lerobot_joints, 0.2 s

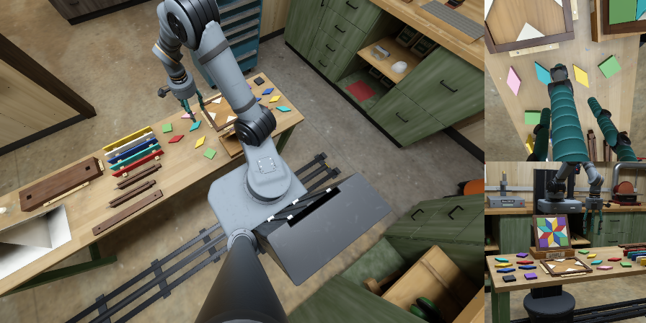R joints 16 -35 33 107 -13 48 62, 551 71 183, -1 0 -100, -83 -56 1, 78. Torso joints 811. Base. Camera -12 140 839, 31 -19 -93, -52 -85 0
{"j1.pos": 16.2, "j2.pos": -34.8, "j3.pos": 32.6, "j4.pos": 106.6, "j5.pos": -12.6, "j6.pos": 48.4, "j7.pos": 62.0, "grip.pos": 61, "t1.pos": 811.1, "forward.pos": 0.0, "left.pos": 0.0, "turn_left.pos": 0.0}

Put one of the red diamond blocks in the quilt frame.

{"j1.pos": 15.7, "j2.pos": -39.9, "j3.pos": 40.0, "j4.pos": 101.9, "j5.pos": -11.7, "j6.pos": 44.3, "j7.pos": 62.0, "grip.pos": 46, "t1.pos": 811.2, "forward.pos": 0.0, "left.pos": 0.0, "turn_left.pos": 0.0}
